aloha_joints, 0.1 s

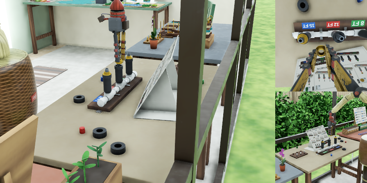R joints -8 13 33 89 -1 44 24, 587 79 210, 0 -1 -100, 27 96 -1, 23. Torso joints 278. Base. Camera 797 -1336 633, -8 92 -38, 100 9 -1
[-0.145, 0.224, 0.579, 1.560, -0.013, 0.772, 0.427, 0.17, 0.278, 0.000, 0.000, 0.000]

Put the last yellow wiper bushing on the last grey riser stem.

[-0.226, 0.215, 0.569, 1.560, 0.000, 0.795, 0.498, 0.10, 0.278, 0.000, 0.000, 0.000]
